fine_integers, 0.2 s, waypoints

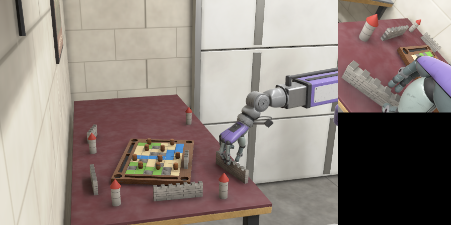R 690 113 52, 0 0 -100, 97 24 0, 29, tips 15 25 122, 24 69 123, 6 70 123, -9 31 78, -18 33 70. Base. Camera 1203 1351 672, -21 -93 -32, -97 22 -1
68989,11294,5224,19344,24720,-5,2905,1501,2544,12182,2358,6940,12308,628,6958,12304,-860,3129,7827,-1842,3256,7022,0,0,0

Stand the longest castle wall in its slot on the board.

68947,11256,4183,19346,24716,-8,1928,1501,3043,12182,2358,6343,12308,627,6446,12303,-891,3093,7730,-1818,3222,6988,3,2,0
